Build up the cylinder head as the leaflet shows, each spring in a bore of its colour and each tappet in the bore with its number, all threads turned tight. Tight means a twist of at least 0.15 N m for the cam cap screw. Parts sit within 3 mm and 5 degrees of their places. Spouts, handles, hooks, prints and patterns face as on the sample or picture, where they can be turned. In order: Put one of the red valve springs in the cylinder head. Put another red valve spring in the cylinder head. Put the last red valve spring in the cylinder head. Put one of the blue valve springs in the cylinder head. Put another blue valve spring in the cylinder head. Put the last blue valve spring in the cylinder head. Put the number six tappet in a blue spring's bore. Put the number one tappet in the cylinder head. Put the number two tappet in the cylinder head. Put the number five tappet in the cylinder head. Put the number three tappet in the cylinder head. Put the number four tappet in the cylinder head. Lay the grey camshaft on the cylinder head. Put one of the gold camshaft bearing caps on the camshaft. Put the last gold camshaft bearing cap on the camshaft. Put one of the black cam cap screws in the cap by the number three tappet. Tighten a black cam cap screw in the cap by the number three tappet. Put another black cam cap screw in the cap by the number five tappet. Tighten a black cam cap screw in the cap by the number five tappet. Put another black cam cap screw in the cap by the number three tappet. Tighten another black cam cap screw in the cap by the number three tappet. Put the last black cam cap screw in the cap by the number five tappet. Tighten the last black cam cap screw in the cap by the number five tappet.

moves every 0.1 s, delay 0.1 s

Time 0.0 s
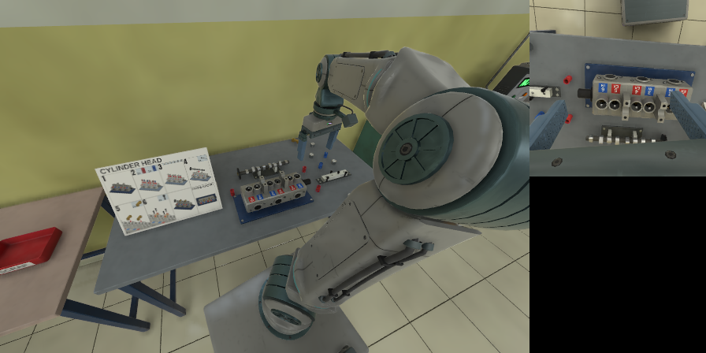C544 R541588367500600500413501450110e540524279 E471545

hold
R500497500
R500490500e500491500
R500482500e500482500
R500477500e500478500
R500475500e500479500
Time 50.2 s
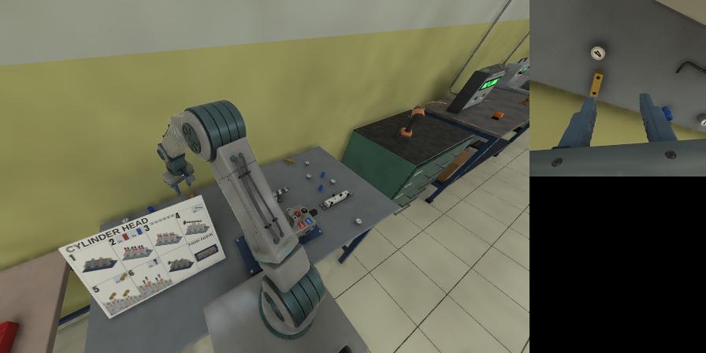C544 R406650381482598512444500417046e476544326 E471545

R455526502503511503500
R455525502503512502500
R455525501502512502500
R455525501503511503500
R455525501503511503500
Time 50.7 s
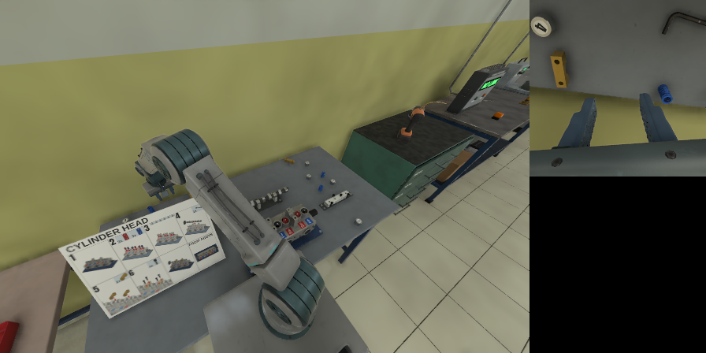C544 R380665381482596521426500433046e452563325 E471545

R455525502503511502500
R456526503503511502500
R457524501503511502500
R466519501502509502500
R476513502502506501500
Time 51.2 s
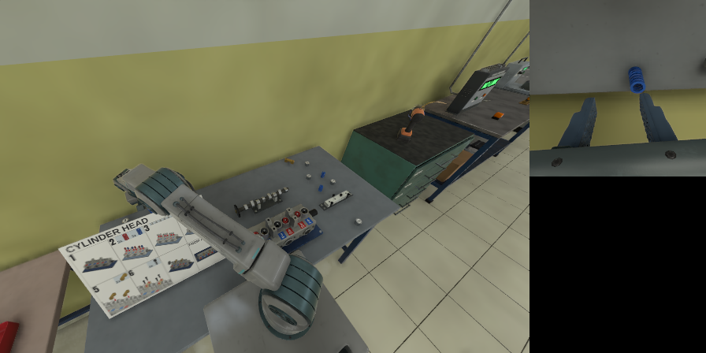C544 R358677381483595528415500448046e438584322 E471545

R488507502501503501500
hold
hold
hold
R499507500
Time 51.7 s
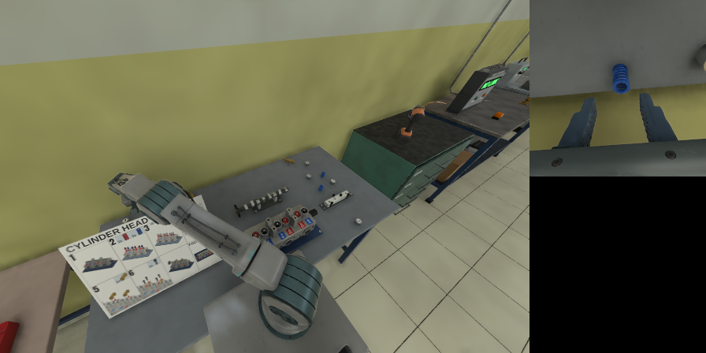C544 R354679382484594529413500451046e434594321 E471545

R497514499
R497518498
R497514498
R500509499
hold
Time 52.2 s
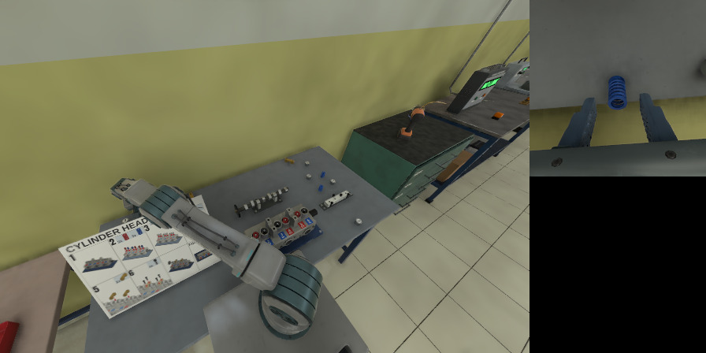C544 R353686381484594529413500451046e433599321 E471545

hold
hold
R500499500501500500460
R500499500501500500460
R500500499500500500463
R500500500
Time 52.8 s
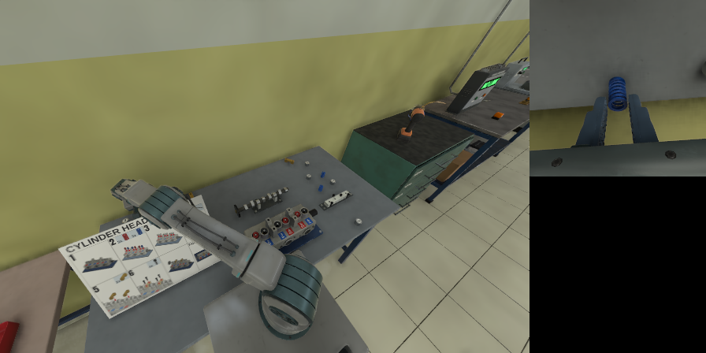C544 R353686381483594530413500451020e433599321 E471545

hold
hold
hold
R500488500500499500500
R500474500500497500500
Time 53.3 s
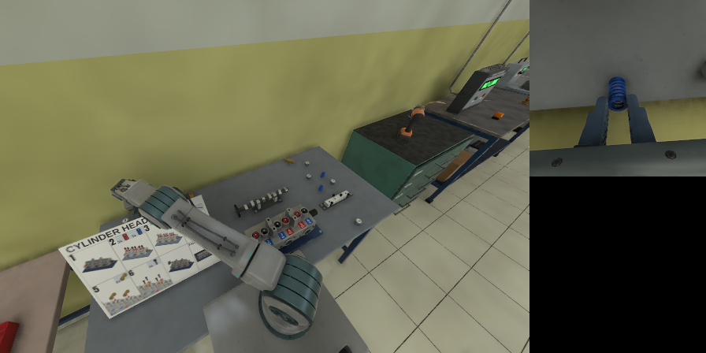C544 R353685381483594530413500451020e433598321 E471545

R503458500500493500500
R507450500500489500500
R513447501500487500500
R519449501500486500500
R527455501499485500500
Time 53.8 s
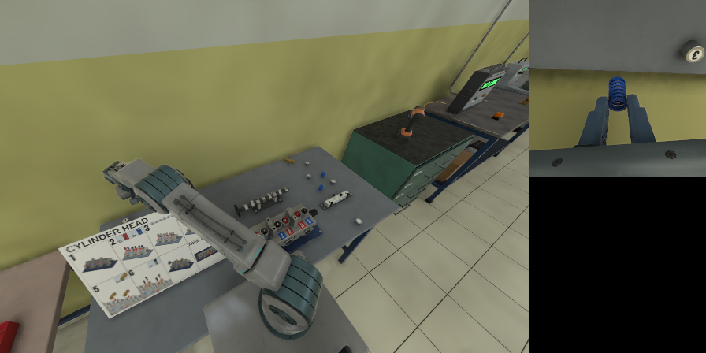C544 R358660381477594526424500434020e442576322 E471545

R536461502499485499500
R544470502500485499500
R549478502500486500500
R552487502499487500500
R553493502499488500500
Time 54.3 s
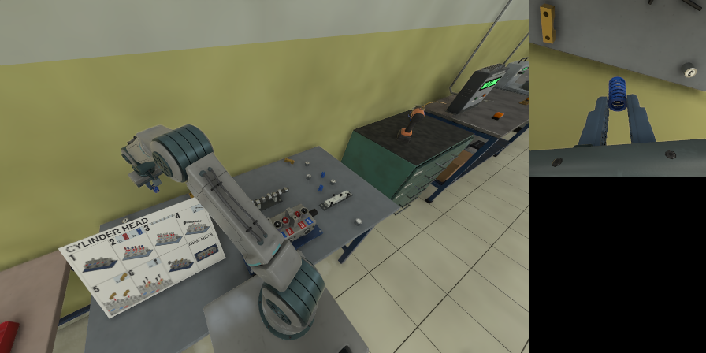C544 R378646383472594520443500418020e458556324 E471545

R554497502500488500500
R554498501500489500500
R554498500499489499500
R554498499499488499500
R554498497500488500500
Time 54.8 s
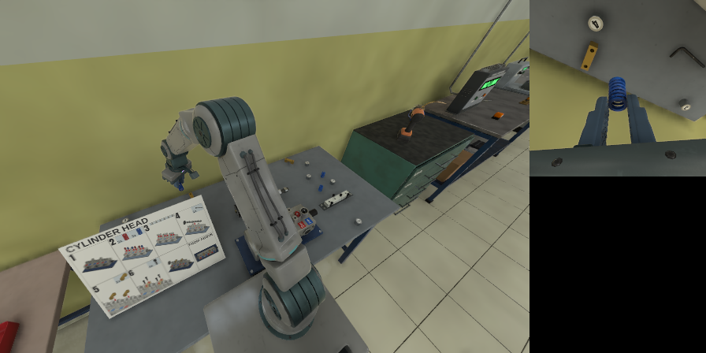C544 R407644383468594513462500408020e481543328 E471545

R555498494500489500500
R555498492499489500500
R553498491499488500500
R553498489500488499500
R553498486500488499500
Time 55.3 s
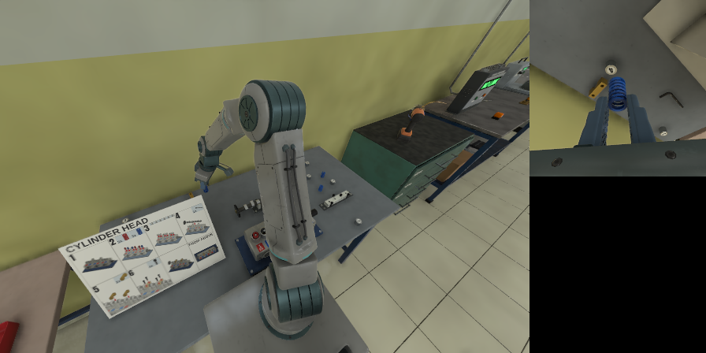C544 R436643380466594506483500402020e503535326 E471545

R552498483500488500500
R552498482499488500500
R552498480499488500500
R551498478500489500500
R550498477500489500500
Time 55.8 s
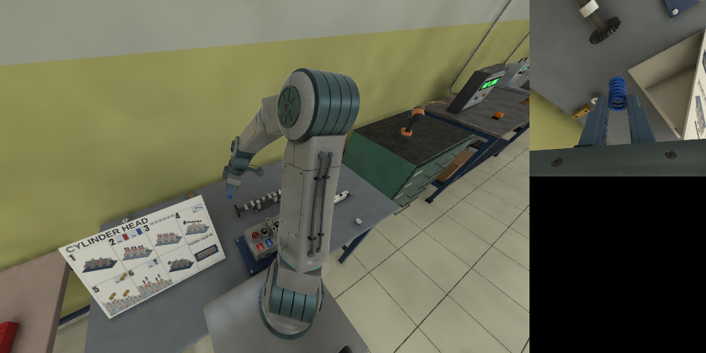C544 R467642369465594498506501400020e521528313 E471545

R549498475500488499500
R548499475500488499500
R548499474500488500500
R549501474500488500500
R549504474500487500500
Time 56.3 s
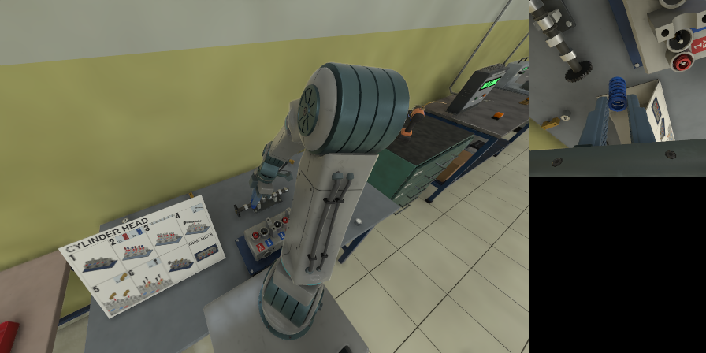C544 R494641356467594491528501404020e524524300 E471545

R547510475499486499500
R543516478499486499500
R531522485500488499500
R517522492500492500500
R506514496500496500500
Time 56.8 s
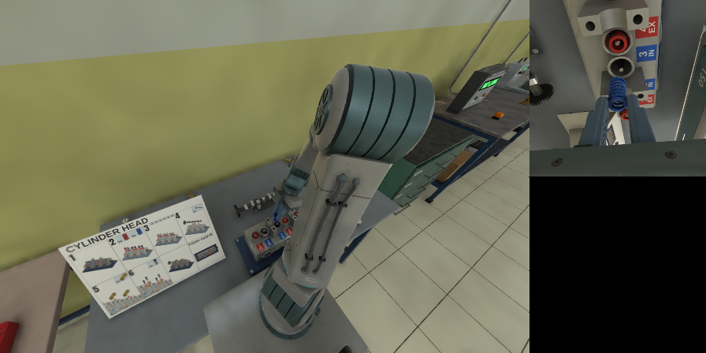C544 R512650346469594484548501412020e531525301 E471545

R501505499500498499500
hold
hold
R501507501
R501514501
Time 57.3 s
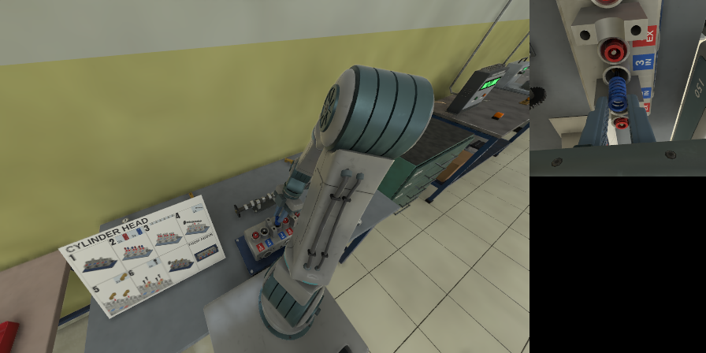C544 R513652346471594483549500413020e533526304 E471545

R501518501
R500519500501500500500
R500516499
R500511500
R500505500
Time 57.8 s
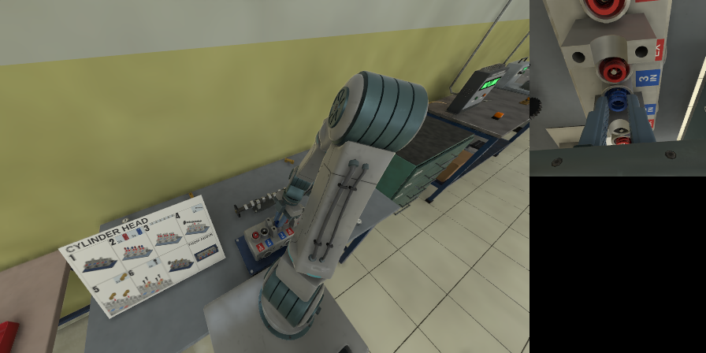C544 R513660346470594484549501413020e538529310 E471545

hold
R500500500
hold
R500500500500500500527
hold
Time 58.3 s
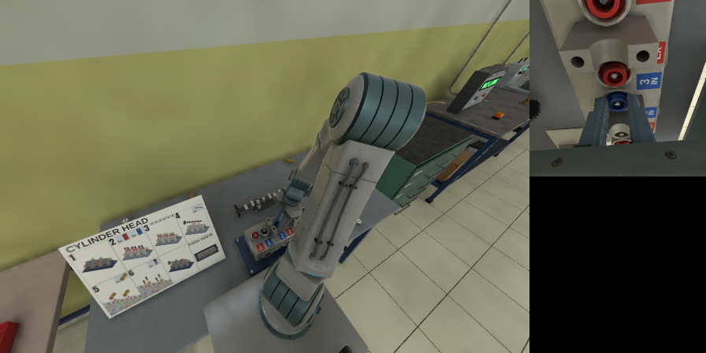C544 R513661346470594484549501413020e539530312 E471545

hold
hold
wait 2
R500488501
R503477503500502499500
R512472513502506497500
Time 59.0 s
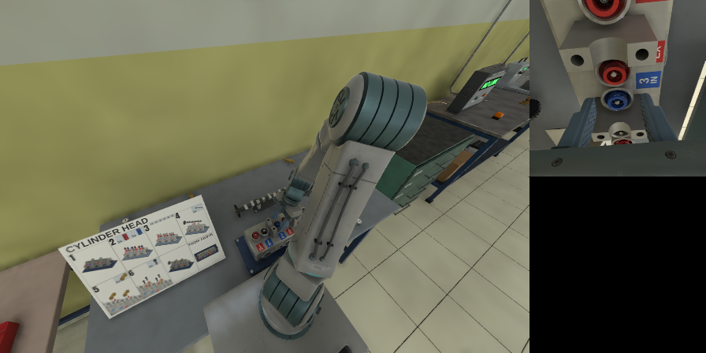C544 R513660346470594484549501413047e537529310 E471545

R522475524502508495500
R530486534502509494500
R534499539502509495500
R535508540502508496500
R535512539501507495500
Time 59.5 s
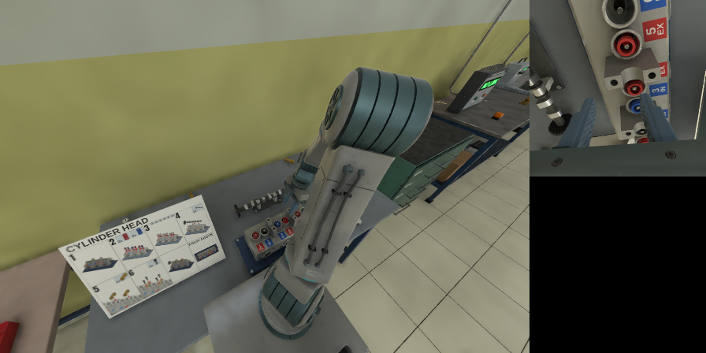C544 R525650360476597491537501407047e535527306 E471545

R534515538501506495500
R534516539502506496500
R534516538502507496500
R534516538501507495500
R533516538501506495500
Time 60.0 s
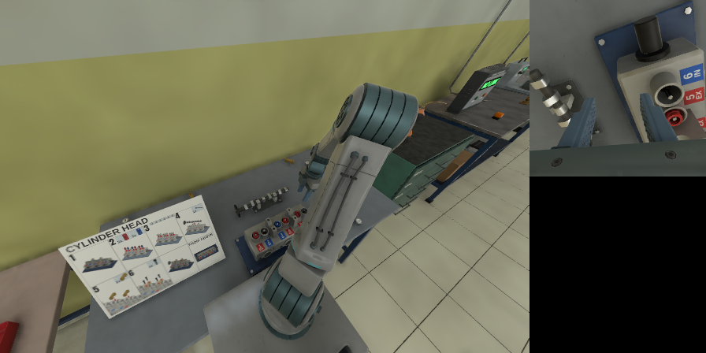C544 R543658380483598496525500403047e546537322 E471545

R533516538501506495500
R534516537501506495500
R534516538501506496500
R533517538501507496500
R533518537501507495500
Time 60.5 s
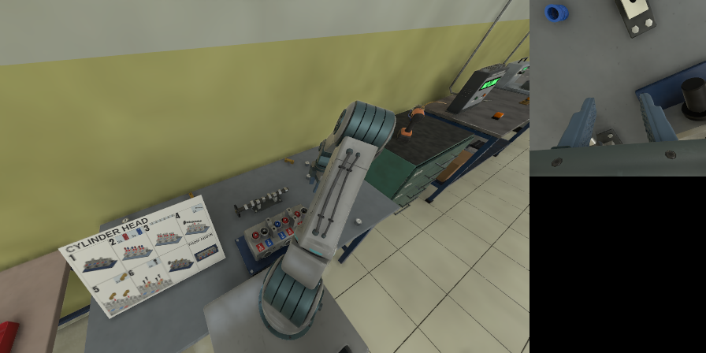C544 R562666401491600498513499401047e553550337 E471545

R532520536501507495500
R530521534501506495500
R523521525501505496500
R514518516501504497500
R506510507
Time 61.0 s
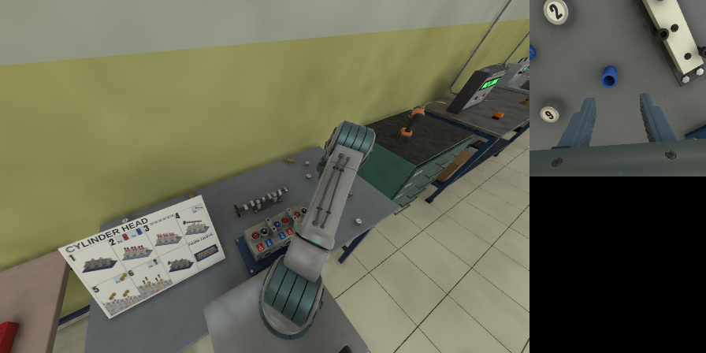C544 R577677419498600500501500400047e556568350 E471545

hold
hold
hold
R500500500
R501500500
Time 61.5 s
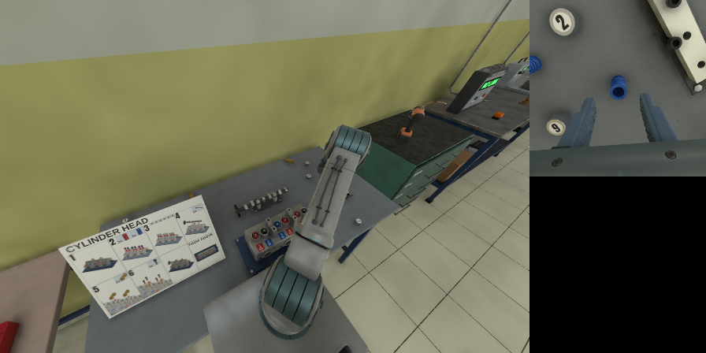C544 R579680421500600500500500400047e556571352 E471545

hold
hold
R499500500
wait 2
R500508499
R501515499500501500500
R501518499
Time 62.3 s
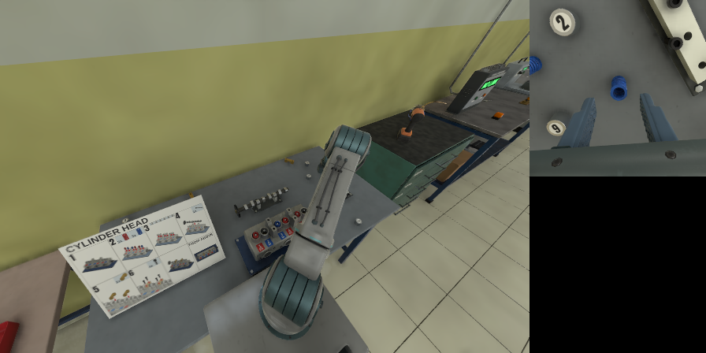C544 R579681421500600500500500400047e557571352 E471545

R501515500
R500509500
hold
hold
hold
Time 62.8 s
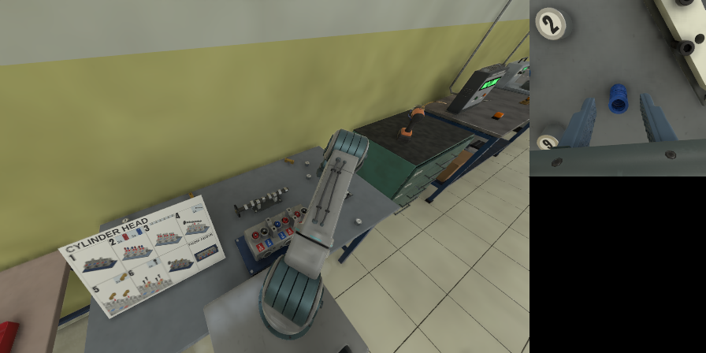C544 R579687420500600500499500400047e558575354 E471545

hold
R499500500500500500460
R499500500500500500460
R500500500500500500465
hold
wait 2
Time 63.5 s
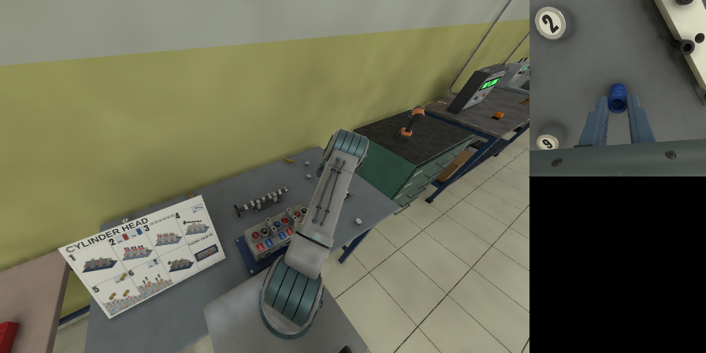C544 R579687420500600500499500400019e557575354 E471545

R499490500500499500500
R498478498500498500500
R494466491500495500500
R489461484500492500500
R483463475500491500500
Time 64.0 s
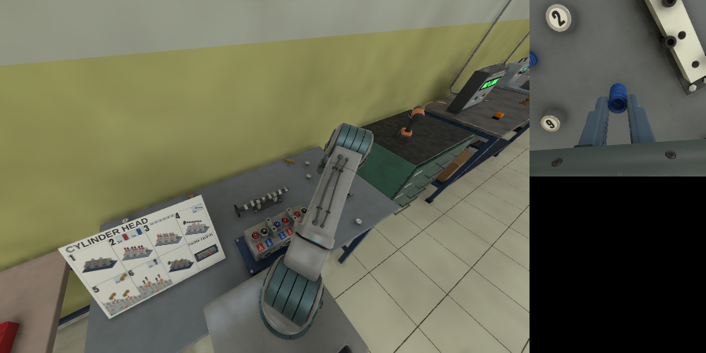C544 R578677418500600501504501400019e556569350 E471545

R479468469499490500500
R477473465499490500500
R476477462499491500500
R475481461500492501500
R474483461500492501500
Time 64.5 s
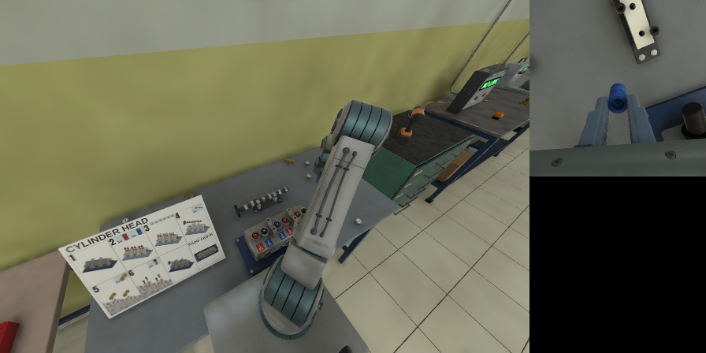C544 R566662400500600500521500402019e550548336 E471545

R475484460499492500500
R474484460499491500500
R474485460499491500500
R474486460500491500500
R474488460500491501500
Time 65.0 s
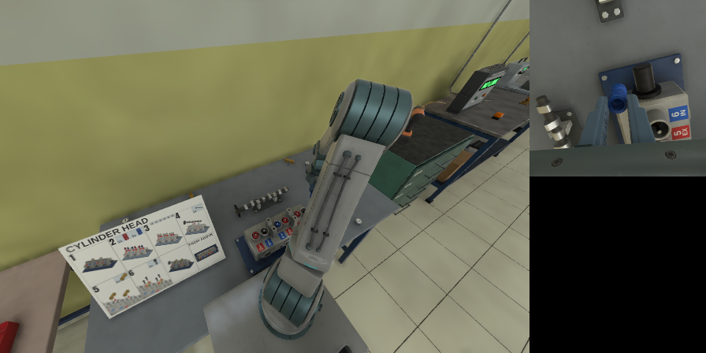C544 R552653379500600500537500407019e541534319 E471545

R475491462499491501500
R481498470499493500500
R488504480500495500500
R494505491500497500500
hold
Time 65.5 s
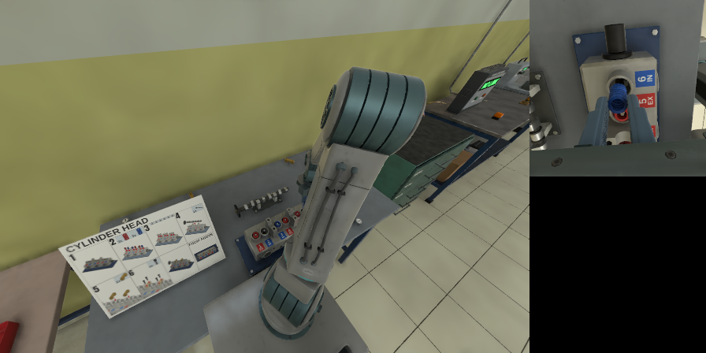C544 R542652363500600500549500413019e533526306 E471545

hold
hold
R500507500501500501500
R499515499501500502500
R499519499
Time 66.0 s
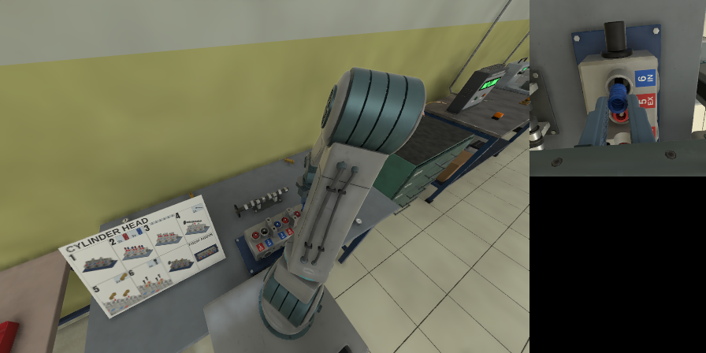C544 R542654363499600501549501413019e533527306 E471545

R500519500
R499516500
R500512500
R499506500501499500500
hold
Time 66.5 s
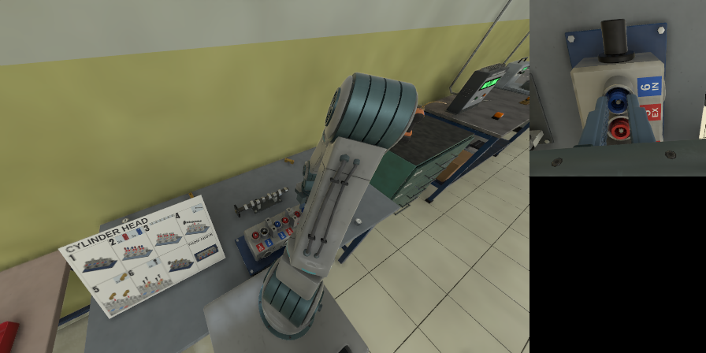C544 R542662362499600501549502413019e537530313 E471545

hold
R499500500500500500527
hold
hold
hold
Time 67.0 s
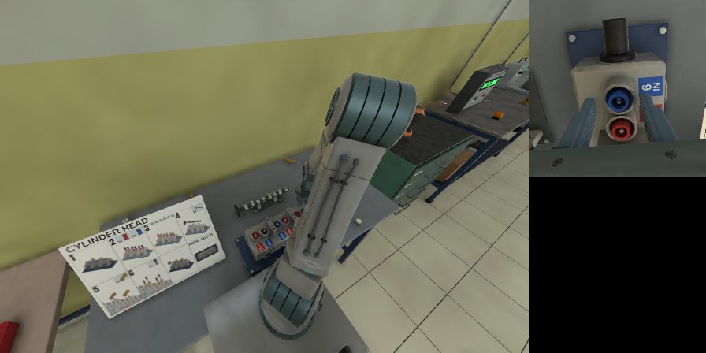C544 R542662362499600502550502413046e537530313 E471545

hold
hold
R500491500
R500482500
R500472500
R500467500
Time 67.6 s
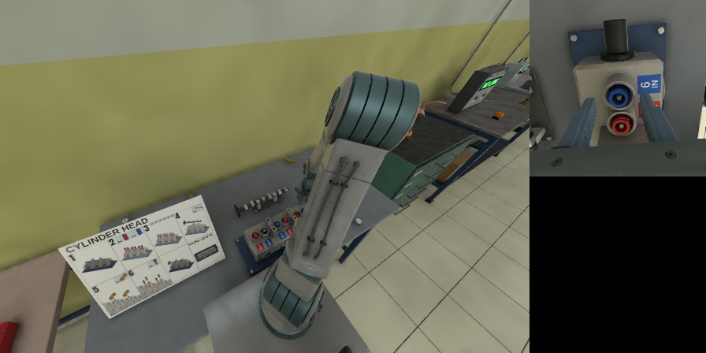C544 R542659362499600502550502413046e536528310 E471545

R500470500
R500479500
R500489500
hold
hold
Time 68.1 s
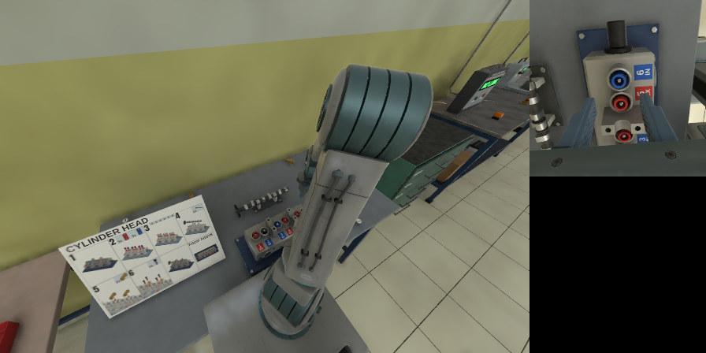C544 R542646362499600502550502413046e530524300 E471545

hold
hold
B500500505
B499500511
B499500519
R499500500 B499500525
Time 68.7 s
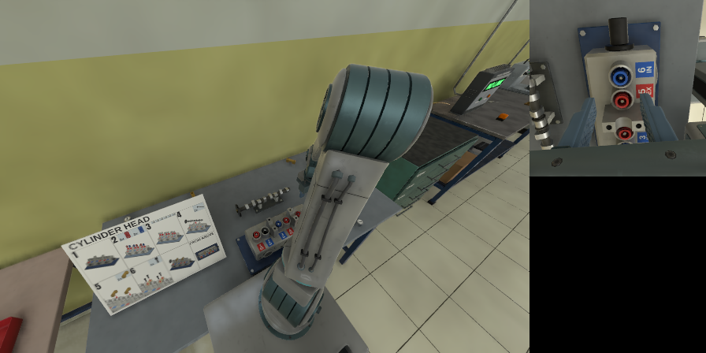C544 R542646362499600501550502413046e530524300 E471545

B499500531
B498500536
B498500540
B498500545
B497500551
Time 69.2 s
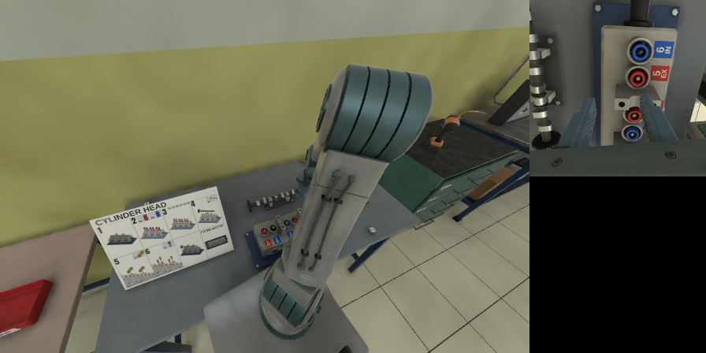C544 R542646362499600502550502413046e530525301 E471545

B497500556
B497500560
R499500500 B497500564
B496500569
R500500500500499500500 B496500573
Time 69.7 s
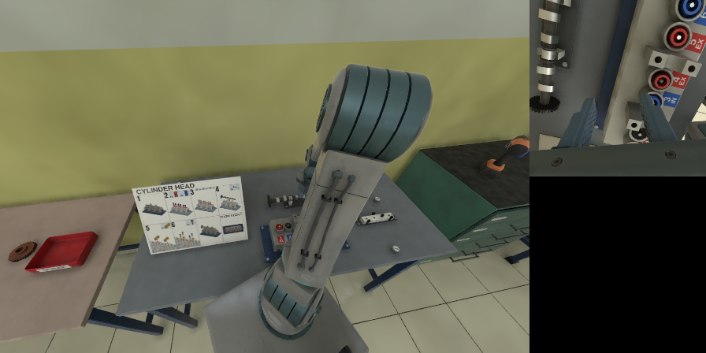C544 R541646362499600501550502413046e530525300 E471545

R500500500 B496500576
B496500578
B496500581
B496500584
B496500586
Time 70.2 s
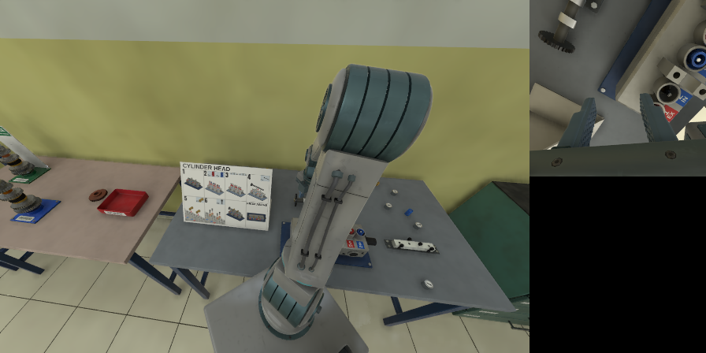C544 R541646363499600501550502414046e531525301 E471545

B495500587
B495500588
B495500588
B496500588
B495500588
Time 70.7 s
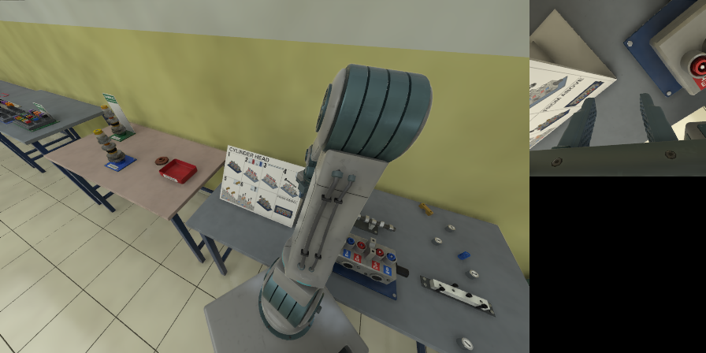C544 R541646362499600501550502414046e531525301 E471545

B495500588
B495500587
B496500585
B496500582
B496500579
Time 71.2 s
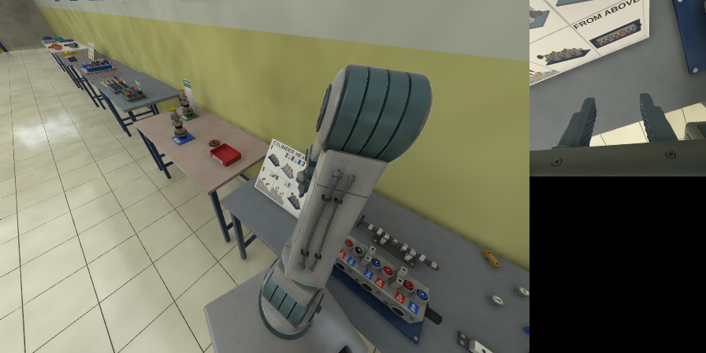C544 R541646362499600501550502414046e531525301 E471545

B496500577
B496500574
B496500570
B496500566
B496500562
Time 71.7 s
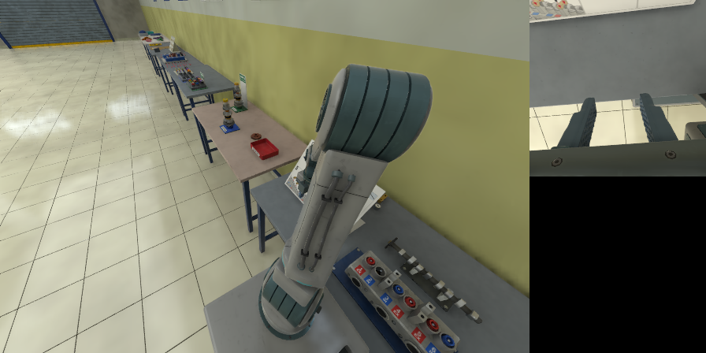C544 R541646362499600501550502414046e530525301 E471545

B497500557
B497500552
B497500546
B498500541
B498500536
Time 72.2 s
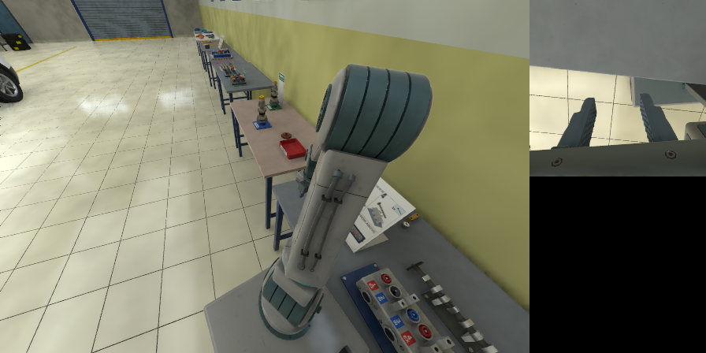C544 R541646363499600501550502414046e530525301 E471545

B498500531
R501500500 B498500524
B499500518
R501500500500501500500 B500500512
B500500507
